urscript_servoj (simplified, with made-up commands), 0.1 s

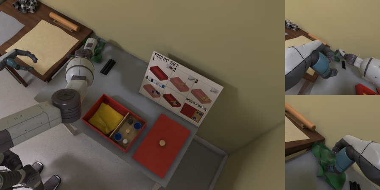R joints 78 20 -102 58 6 -22 88, 926 -29 36, 36 12 -92, 88 28 38, 44, tips 21 27 153, 30 91 155, 6 91 154. L joints 28 54 -50 132 -7 -47 133, 558 77 230, 40 -78 -47, -89 -46 0, 37, tips 21 -29 153, 30 -87 155, 6 -87 155. Torso joints 554. Base. Camera 282 -810 1287, 38 23 -90, 54 -84 1
right: servoj([1.3635, 0.3542, -1.7878, 1.0203, 0.1009, -0.3785, 1.5345])
right: rq_move(161)
right: set_thumb([0.021, 0.027, 0.153])
right: set_index([0.030, 0.091, 0.155])
right: set_middle([0.006, 0.091, 0.154])
left: servoj([0.4871, 0.9485, -0.8788, 2.3095, -0.1190, -0.8199, 2.3163])
left: rq_move(176)
left: set_thumb([0.021, -0.029, 0.153])
left: set_index([0.030, -0.087, 0.155])
left: set_middle([0.006, -0.087, 0.155])
set_torso([0.554])
set_base([0.000, 0.000, 0.0000])

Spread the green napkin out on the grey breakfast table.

right: servoj([1.4329, 0.3094, -1.9093, 0.9800, 0.3346, -0.3956, 1.4668])
right: rq_move(152)
right: set_thumb([0.021, 0.022, 0.154])
left: servoj([0.4896, 0.9490, -0.8783, 2.3083, -0.1160, -0.8188, 2.3157])
left: rq_move(175)
set_base([0.000, 0.000, 0.0001])
